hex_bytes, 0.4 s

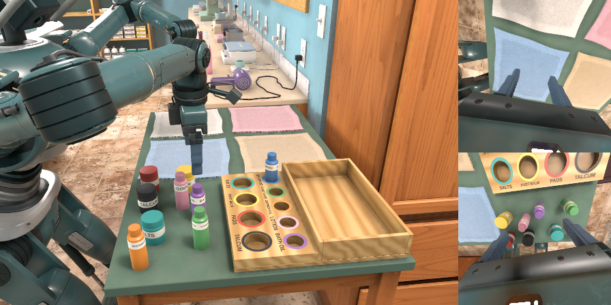R -83 351 696, -4 100 8, 21 8 -98, 110. L -130 369 1074, 0 100 0, 100 0 10, 58. Base. Camera 522, -1 45 89, 100 2 0

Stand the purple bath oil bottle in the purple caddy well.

81683B84972583E92600080080080080080080077E800800800
